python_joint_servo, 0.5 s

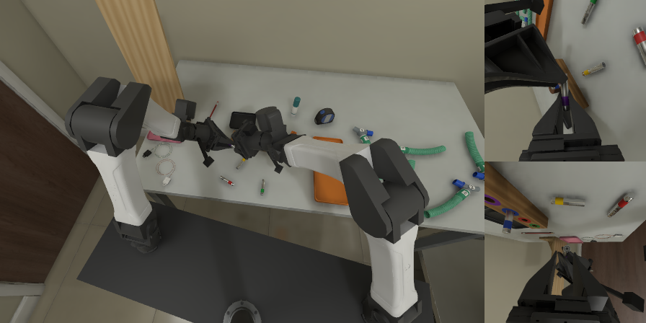R joints 46 39 95 -8 69 -14, 420 146 105, 26 79 -55, -95 32 1, 29. L joints -3 23 133 -14 46 59, 431 176 96, 48 -67 -57, -48 34 -81, 11. Camera 19 19 730, 49 14 -86, 28 -96 0
right.servo_j([0.800, 0.681, 1.655, -0.136, 1.198, -0.250])
right.gripper.move(0.029)
left.servo_j([-0.058, 0.394, 2.326, -0.240, 0.805, 1.029])
left.gripper.move(0.011)

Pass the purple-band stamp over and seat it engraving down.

right.servo_j([0.778, 0.524, 1.781, -0.087, 1.185, -0.278])
left.servo_j([0.018, 0.373, 2.208, -0.083, 0.970, 0.819])
left.gripper.move(0.001)
